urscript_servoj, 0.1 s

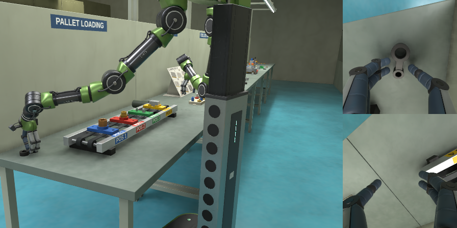R joints 23 3 120 -42 -108 -120, 401 -434 168, 0 -1 -100, 21 98 0, 80, tips 0 -49 145, 12 48 147, -12 48 147. L joints 54 38 44 37 -61 113, 504 698 25, 0 0 -100, 100 -2 0, 38, tips 0 26 146, 12 -28 147, -12 -28 147. Torso joints 747. Base. Camera -764 1326 525, 58 -78 -24, -80 -61 3
servoj([0.4081, 0.0453, 2.1025, -0.7262, -1.8835, -2.0930]) # right
rq_move(94) # right
set_thumb([0.000, -0.049, 0.145]) # right
set_index([0.012, 0.048, 0.147]) # right
set_middle([-0.012, 0.048, 0.147]) # right
servoj([0.9377, 0.6590, 0.7682, 0.6423, -1.0733, 1.9751]) # left
rq_move(179) # left
set_thumb([0.000, 0.026, 0.146]) # left
set_index([0.012, -0.028, 0.147]) # left
set_middle([-0.012, -0.028, 0.147]) # left
set_torso([0.747])
set_base([0.000, 0.000, 0.0000])

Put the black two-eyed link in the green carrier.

rq_move(93) # right
set_thumb([0.000, -0.050, 0.145]) # right
servoj([0.9386, 0.6660, 0.7390, 0.6518, -1.0554, 1.9588]) # left
rq_move(199) # left
set_thumb([0.000, 0.020, 0.146]) # left
set_index([0.012, -0.023, 0.147]) # left
set_middle([-0.012, -0.022, 0.147]) # left
set_base([0.000, 0.000, 0.0003])
